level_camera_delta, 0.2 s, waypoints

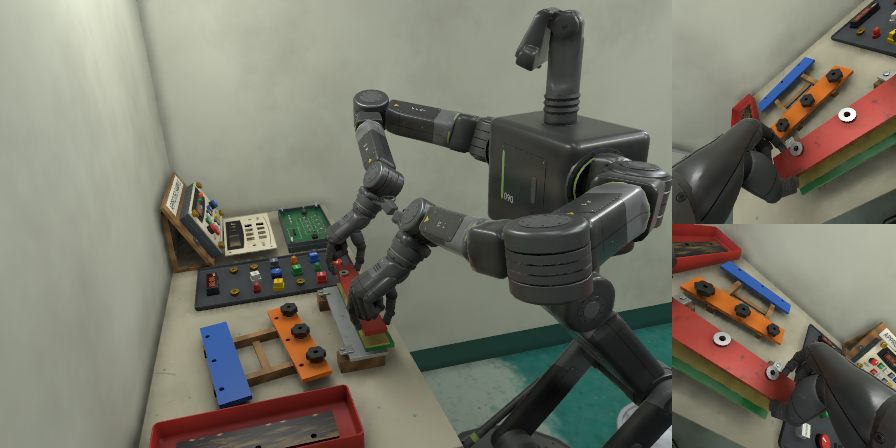R -14 541 1041, 0 100 0, -98 0 -22, 24, tips 15 20 124, 15 73 125, 6 45 63, -10 42 56, -22 41 51. L 34 541 816, 0 100 0, 98 -1 21, 25, tips 15 -19 124, 15 -73 126, 6 -45 62, -10 -42 56, -22 -41 51. Base. Camera 637, -3 38 92, 100 7 0

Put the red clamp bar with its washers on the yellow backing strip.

R501505500500500500485t501515497i502487497m500500500r500500500l500500500 L501505500500500500485t501485498i501514497m500501501r500501501l501501501 B500500500
